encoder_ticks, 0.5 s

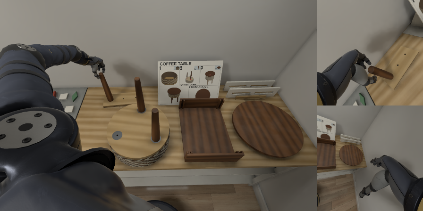R joints 108 72 -67 121 -93 97 -132, 442 -303 1451, 0 0 -100, 100 0 0, 96, tips 15 -12 123, 21 106 124, 4 106 125, -13 107 122, -28 104 102. L joints 71 75 -112 42 146 -28 -42, 465 747 1055, -1 0 -100, -95 -32 1, 26, tips 15 -18 124, 15 -74 125, 6 -44 75, -10 -40 66, -21 -39 60. Torso joints 937. Base. Head 37 52. Camera 111 46 1642, 49 37 -78, 60 -80 0
3275,2862,1288,3421,994,3155,544,96,15,-12,123,21,106,124,4,106,125,-13,107,122,-28,104,102,2853,2906,777,2531,3713,1728,1573,26,15,-18,124,15,-74,125,6,-44,75,-10,-40,66,-21,-39,60,937,0,0,2048,2470,2636

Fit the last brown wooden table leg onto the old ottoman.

3275,2862,1288,3421,994,3155,544,96,15,-12,123,21,106,124,4,106,125,-13,107,122,-28,104,102,2791,2896,849,2513,3702,1725,1567,15,15,-25,124,15,-65,125,6,-44,75,-10,-40,66,-21,-39,59,937,0,0,2048,2470,2636
